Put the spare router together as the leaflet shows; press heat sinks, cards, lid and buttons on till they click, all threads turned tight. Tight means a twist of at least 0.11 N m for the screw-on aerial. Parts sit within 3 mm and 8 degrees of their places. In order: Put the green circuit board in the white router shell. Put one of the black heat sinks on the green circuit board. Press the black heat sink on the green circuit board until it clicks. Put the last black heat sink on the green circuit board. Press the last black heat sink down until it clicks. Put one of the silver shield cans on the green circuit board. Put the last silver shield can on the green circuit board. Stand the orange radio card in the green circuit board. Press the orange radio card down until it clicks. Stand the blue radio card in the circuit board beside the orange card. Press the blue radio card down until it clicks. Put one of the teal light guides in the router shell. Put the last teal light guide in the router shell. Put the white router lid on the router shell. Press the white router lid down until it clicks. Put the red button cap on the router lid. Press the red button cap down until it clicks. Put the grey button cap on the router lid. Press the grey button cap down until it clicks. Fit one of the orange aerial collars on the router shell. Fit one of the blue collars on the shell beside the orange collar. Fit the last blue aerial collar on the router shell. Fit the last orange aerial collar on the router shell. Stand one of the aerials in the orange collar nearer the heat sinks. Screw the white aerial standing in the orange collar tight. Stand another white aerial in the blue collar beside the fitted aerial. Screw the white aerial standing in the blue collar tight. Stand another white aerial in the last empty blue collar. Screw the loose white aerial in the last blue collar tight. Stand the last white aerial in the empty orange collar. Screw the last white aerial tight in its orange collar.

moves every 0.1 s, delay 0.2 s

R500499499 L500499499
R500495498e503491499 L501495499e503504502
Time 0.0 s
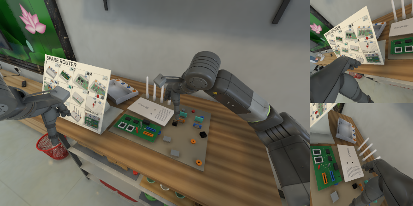C539 R520580345500600500474500597096t515488623i521606624m504606625r487607622l472604602e594570306 L429580315500600500526500403096t515512623i521394624m504394625r487393622l472396602e376560246 E485529

R500486498501500500500e506476495 L501486498501500500500e507506504
R501476498e508462492 L501477498e511504504
R501473498e507460491 L500474498e513501503
R501479499e505465491 L500479499e514501503
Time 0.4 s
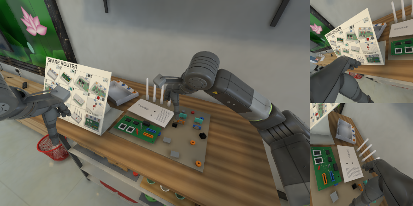C538 R519580347500600501474499597096t515488623i521606624m504606625r487607622l472604602e595567308 L428580318500600501526501403096t515512623i521394624m504394625r487393622l472396602e378567250 E485529

R500488501499500500500e503476494 L500488500e514506504
R500497502e502488497 L499497501499500500500e511511505
hold
L500500500
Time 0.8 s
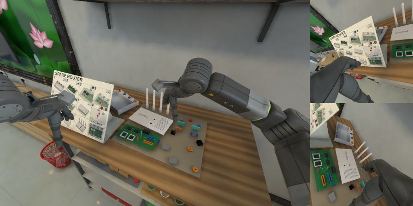C536 R518583352500600500474500597096t515488623i521606624m504606625r487607622l472604602e595564310 L427583322500600500526500403096t515512623i521394624m504394625r487393622l472396602e382576255 E485529

hold
hold
R503486490500495500500 L492493486500499500500e489489488
R506473481500490500500 L482488473500498500500e477477472
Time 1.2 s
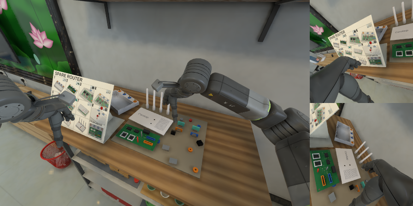C536 R518582351500600500474500596096t515488623i521606624m504606625r487607622l472604602e596563309 L427582321500600500526500403096t515512623i521394624m504394625r487393622l472396602e382577255 E485529

R509458472500485500500 L472481459500497500500e468465454
R511450466500481500500 L467478450500496500500e469468445
R512446464500479500500 L464476447500496500500e474476440
R512448465500480500500 L464477446500496500500
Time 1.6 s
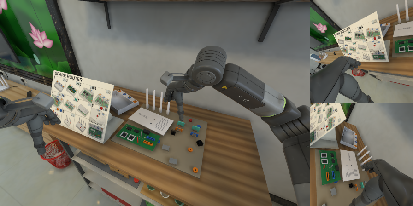C536 R521569342500600500457500590096t515488623i521606624m504606625r487607622l472604602e600558307 L418577308500600500529500404096t515512623i521394624m504394625r487393622l472396602e372566240 E485529

R510457472500484500500 L463476447500496500500
R507469479500488500500 L463477447499496500500
R504483488499493500500 L464476447499496500500
L464476447500496500500
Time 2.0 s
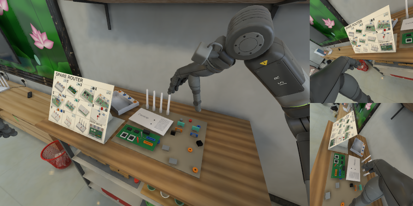C536 R525552331500600501437500577096t515488623i521606624m504606625r487607622l472604602e603552305 L401567285500600500535500406096t515512623i521394624m504394625r487393622l472396602e366560214 E485529

L464476447500495500500
L465477448500495500500
L472481457
L480486469500498500500
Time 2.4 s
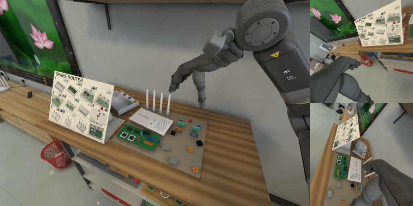C536 R525551330500600500436500576096t515488623i521606624m504606625r487607622l472604602e603551306 L388559265500600501541501409096t515512623i521394624m504394625r487393622l472396602e370552184 E485529

L489492484
L496497495499499500500
hold
hold
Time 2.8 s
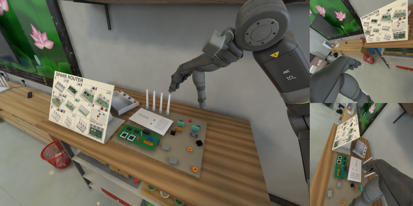C536 R525551330500600500436500577096t515488623i521606624m504606625r487607622l472604602e603551306 L384556259500600501542500409096t515512623i521394624m504394625r487393622l472396602e375550173 E485529

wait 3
R501499501
L501498501
hold
R501499500
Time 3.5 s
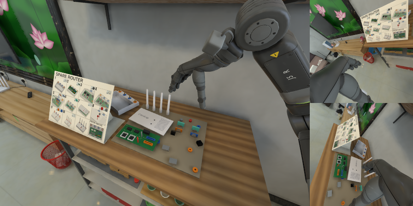C536 R525551331500600500436500577096t515488623i521606624m504606625r487607622l472604602e603551306 L384556259500600500542500409096t515512623i521394624m504394625r487393622l472396602e374550174 E485529

hold
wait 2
R499500499499500501500
R495501496497500504500
R491503492494501507500e502503499
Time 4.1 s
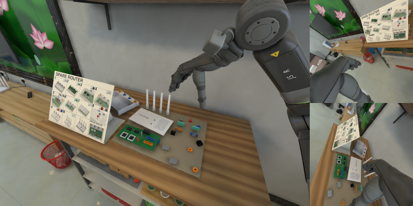C536 R525551330500600499436500577096t515488623i521606624m504606625r487607622l472604602e603551306 L384556259500600500542500409096t515512623i521394624m504394625r487393622l472396602e374550174 E485529

R487504488491501510500e504501497
R483505484487501512500e505500496
R479503480483502515500e505501496
R477502477479503517500e505503496
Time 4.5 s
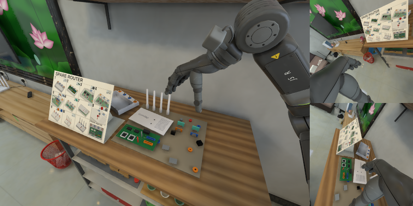C536 R518552324486598485437502577096t515488623i521606624m504606625r487607622l472604602e604551305 L384555259500600500542500409096t515512623i521394624m504394625r487393622l472396602e374550174 E485529

R475499472475504519500e507504495
R474496470470506521500e508505494
R474490467464508522500e509505493
R475484468458510522500e511506492
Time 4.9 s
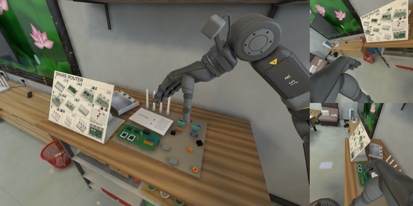C536 R507551312460580454440515579096t515488623i521606624m504606625r487607622l472604602e606553303 L384555259500600500542500409096t515512623i521394624m504394625r487393622l472396602e374550174 E485529

R478476470453511522500e511505491
R480471476447513522500e510507491
R484465485441514521500e511507490
R488462497434516520500e511506489
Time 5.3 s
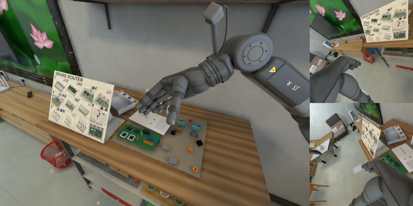C536 R497540300435524428443547567096t515488623i521606624m504606625r487607622l472604602e610555300 L384556259500600500542500409096t515512623i521394624m504394625r487393622l472396602e374550174 E485529

R493461511429516518500e513506488
R498464525426516517500e512504488
R503467539424516517500e511504489
R508471551424515518500e509503491
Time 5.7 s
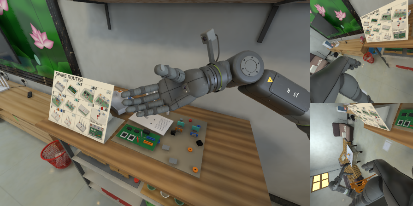C536 R494522306425447461438576517096t515488623i521606624m504606625r487607622l472604602e614557296 L384555259500600500542500409096t515512623i521394624m504394625r487393622l472396602e374550174 E485529

R512474559426515520500e504499495
R516477563429514521500e502497498
R518480563433513523500
R520486559437513523500
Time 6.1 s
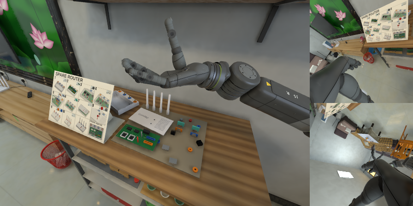C536 R500511332443430542418546465096t515488623i521606624m504606625r487607622l472604602e617556293 L384555259500600500542500409096t515512623i521394624m504394625r487393622l472396602e374550174 E485529

R520496554438513523500e496487504
R521506547438512523500
R518518537440512521500
R518525527442512520500
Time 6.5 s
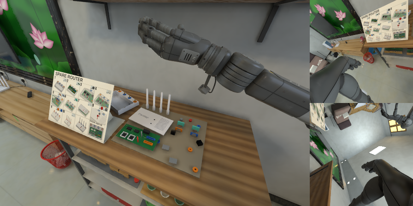C536 R507511353467468589407494464096t515488623i521606624m504606625r487607622l472604602e615552295 L384555259500600500542500409096t515512623i521394624m504394625r487393622l472396602e374550174 E485529

R515532516444513518500e494487504
R514534506447513516500e496486502
R512534496450513513500e496485502
R511534488452514511500e497487502
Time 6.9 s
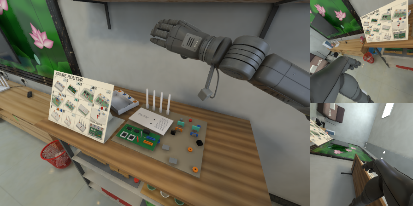C536 R514526360483535592410455501096t515488623i521606624m504606625r487607622l472604602e613547296 L384555259500600500542500409096t515512623i521394624m504394625r487393622l472396602e374550174 E485529

R511532481456514508500e496488501 Le499502501
R511528476460514506500e496489501
R510525473464513504500e497490500
R510519472467512502500e497489500 L500499500
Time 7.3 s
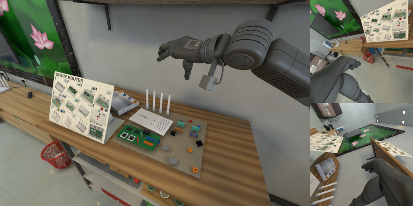C536 R519542351491584553422461548096t515488623i521606624m504606625r487607622l472604602e612543296 L384556259500600500542500409096t515512623i521394624m504394625r487393622l472396602e374550174 E485529

R510516472471510500500
R509512473475509499500
R509510475478508498500
R508506479482507498500
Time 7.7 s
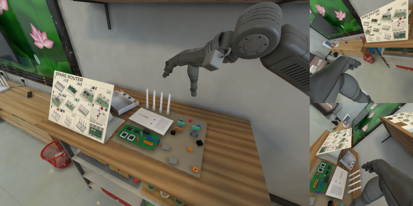C536 R523549338496598519430484570096t515488623i521606624m504606625r487607622l472604602e611540296 L384556259500600500542500409096t515512623i521394624m504394625r487393622l472396602e374550174 E485529

R507504483487506498500
R505503487490504498500
R503502491493502499500
R502500496
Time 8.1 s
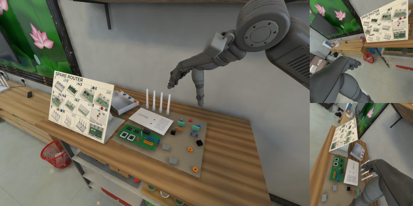C536 R525550332499600503435497576096t515488623i521606624m504606625r487607622l472604602e610538297 L384556259500600500542500409096t515512623i521394624m504394625r487393622l472396602e374550174 E485529

hold
hold
hold
B502501500
B506506501
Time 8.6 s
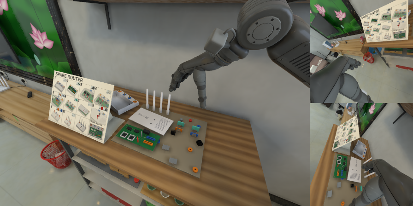C536 R525550330500600500436500576096t515488623i521606624m504606625r487607622l472604602e610538297 L384556259500600500542500409096t515512623i521394624m504394625r487393622l472396602e374550174 E485529

B513513502
R497500502500500499500 B521520503
B527525503
B533531504
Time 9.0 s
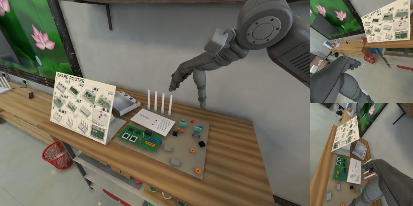C536 R525550331499600500435499576096t515488623i521606624m504606625r487607622l472604602e609538298 L383555259500600500542500409096t515512623i521394624m504394625r487393622l472396602e373550175 E485529

B538537505
B542540505
B546544506
B548545506
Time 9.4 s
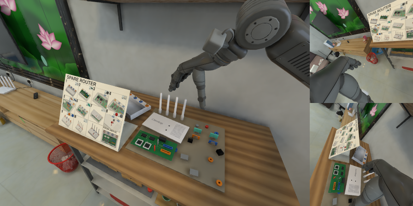C536 R525550331500600500436500576096t515488623i521606624m504606625r487607622l472604602e609538297 L384555259500600500542500409096t515512623i521394624m504394625r487393622l472396602e373550175 E485529

B550547506
R500500501 B550548506
B550547507
B548545506
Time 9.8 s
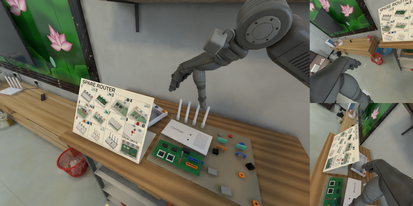C536 R525550330500600500436500576096t515488623i521606624m504606625r487607622l472604602e613538294 L384556259500600500542500409096t515512623i521394624m504394625r487393622l472396602e377550172 E485529

B546543506
B541540505
B537535505
B532531504
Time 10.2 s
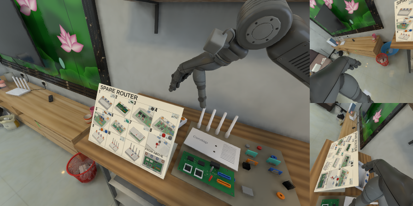C536 R526551330500600500435500576096t515488623i521606624m504606625r487607622l472604602e611538296 L384556259500600500542500409096t515512623i521394624m504394625r487393622l472396602e375550174 E485529

B526524503
B520518502
B513512502
B506506501
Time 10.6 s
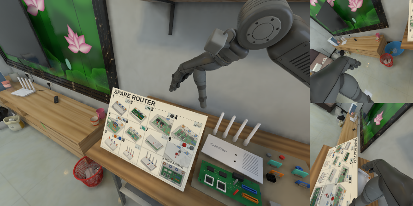C536 R526550330500600500436500576096t515488623i521606624m504606625r487607622l472604602e611538296 L384556259501600500542500409096t515512623i521394624m504394625r487393622l472396602e375550174 E485529

hold
hold
hold
hold
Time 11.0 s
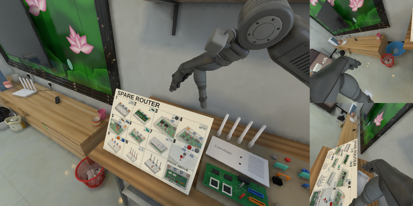C536 R526550331500600500436500576096t515488623i521606624m504606625r487607622l472604602e610538297 L384555259500600500542500409096t515512623i521394624m504394625r487393622l472396602e374550175 E485529

hold
hold
hold
hold
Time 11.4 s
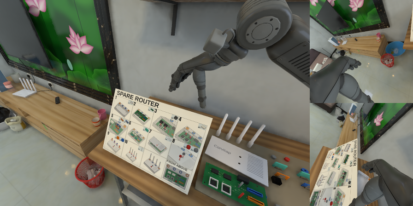C536 R525550330500600500435500576096t515488623i521606624m504606625r487607622l472604602e610538297 L384556259500600500542500409096t515512623i521394624m504394625r487393622l472396602e374550174 E485529

E494502
E474512
E444525
E420536
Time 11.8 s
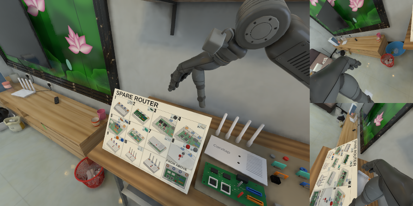C537 R519550332500600500431500573096t515488623i521606624m504606625r487607622l472604602e606537303 L382555253500600500547500412096t515512623i521394624m504394625r487393622l472396602e377550167 E482531

E413539
E430531
hold
hold
